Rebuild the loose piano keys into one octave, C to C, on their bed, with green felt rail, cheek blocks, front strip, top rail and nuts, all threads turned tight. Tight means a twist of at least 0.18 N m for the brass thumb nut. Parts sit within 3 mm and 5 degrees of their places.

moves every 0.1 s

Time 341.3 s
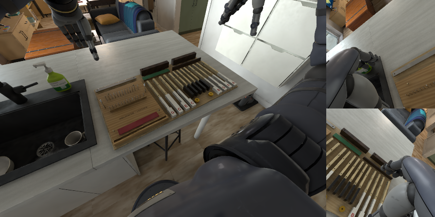C552 R561535364500600500445500584096t515488623i521606624m504606625r487607622l472604602e612550314 L440549353500600500555500416096t515512623i521394624m504394625r487393622l472396602e407519268

hold
R500497500 L500498500
R500492500e500492500 L500492500e500492500
R500484499e500485500 L500483499e500483500
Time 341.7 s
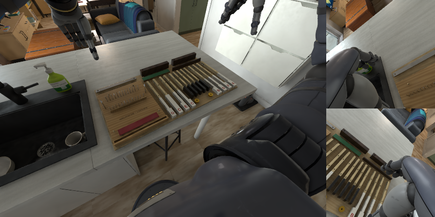C552 R561535364500600500445500584096t515488623i521606624m504606625r487607622l472604602e612551314 L440548353500600500555500416096t515512623i521394624m504394625r487393622l472396602e408520268

R500477499e500478500 L500477499e500478500
R500473499e500473499 L500473499e501476500
R500473500e500473499 L500474500e501476500
R500477500e500477500 L500477500e500477500
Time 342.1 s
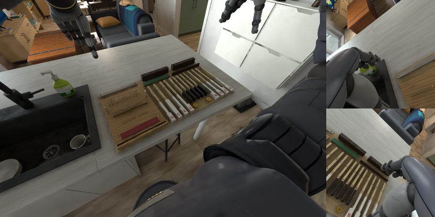C552 R561533364500600500445500584096t515488623i521606624m504606625r487607622l472604602e612550314 L440547353500600500555500416096t515512623i521394624m504394625r487393622l472396602e408520268

R500477500e500478500 L500478500e500478500
R499479500e500479500 L500478500e500478500
R499478500e500478500 L500478500e500478500
R500480499e500481500 L500480499e499479500
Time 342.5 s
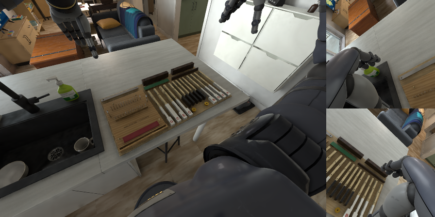C552 R561534364500600500445500584096t515488623i521606624m504606625r487607622l472604602e612550314 L440547353500600500555500416096t515512623i521394624m504394625r487393622l472396602e408520268

R500485499e500487501 L500486499e498483500
Le498491500
L499499501
L499500501
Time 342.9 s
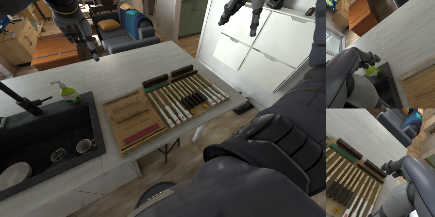C552 R561536363500600500445500584096t515488623i521606624m504606625r487607622l472604602e612551314 L440549353500600500555500416096t515512623i521394624m504394625r487393622l472396602e407520268

hold
hold
hold
B500500497
